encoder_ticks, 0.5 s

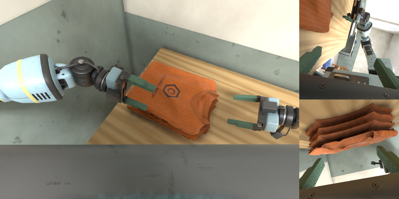R joints -5 71 0 112 132 -39 -81, 395 -318 115, 42 80 -42, -88 48 3, 110. L joints 89 44 -91 106 -25 45 -2, 376 9 216, -33 -92 -21, -6 -20 98, 110. Torso joints 467. Base. Head 0 57. Camera 143 0 572, 54 0 -84, 0 -100 0
1987,2855,2053,3324,3553,1600,1128,110,3066,2543,1009,3256,1769,2555,2030,110,467,0,0,2048,2047,2699

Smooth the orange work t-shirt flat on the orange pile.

2204,2873,1892,3330,3530,1609,1346,110,3072,2565,1001,3295,1756,2519,2044,110,467,0,0,2048,2047,2699
